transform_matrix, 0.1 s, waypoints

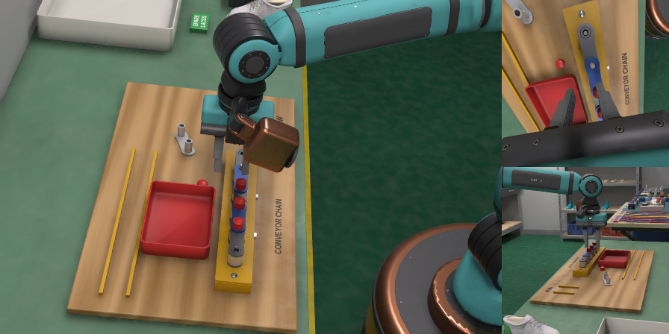R 702 -43 105, 0 -1 -100, -92 39 -1, 34. Camera 1133 929 972, -33 -70 -63, -93 35 10
matrix: -0.386 -0.923 0.005 0.702 -0.923 0.386 -0.006 -0.043 0.003 -0.006 -1.000 0.105; gripper: 0.034

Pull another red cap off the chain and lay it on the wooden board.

matrix: -0.398 -0.917 -0.002 0.691 -0.917 0.398 0.003 -0.022 -0.002 0.003 -1.000 0.085
